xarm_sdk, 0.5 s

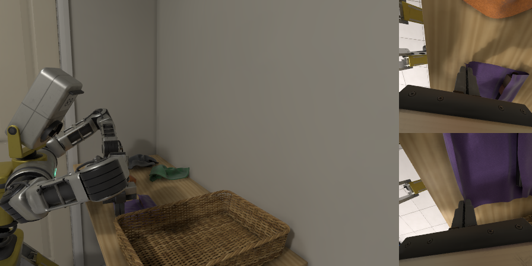R 309 -148 37, 0 0 -100, 100 -1 0, 2. L 308 24 36, 0 0 -100, 100 -1 0, 2. Base. Camera 180 -1028 532, 43 88 -21, 90 -43 4
right.set_servo_cartesian([308.6, -148.1, 36.6, 180.0, 0.0, 89.4])
right.set_gripper_position(15)
left.set_servo_cartesian([308.3, 24.3, 36.3, 179.9, -0.2, 89.5])
left.set_gripper_position(15)
base.move(0.0, 0.0, 0.0)

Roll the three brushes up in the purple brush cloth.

right.set_servo_cartesian([347.0, -146.9, 84.9, 182.1, 0.0, 89.5])
right.set_gripper_position(0)
left.set_servo_cartesian([346.3, 25.1, 83.6, 182.2, 0.0, 89.9])
left.set_gripper_position(0)
base.move(-0.1, 0.0, 0.0)
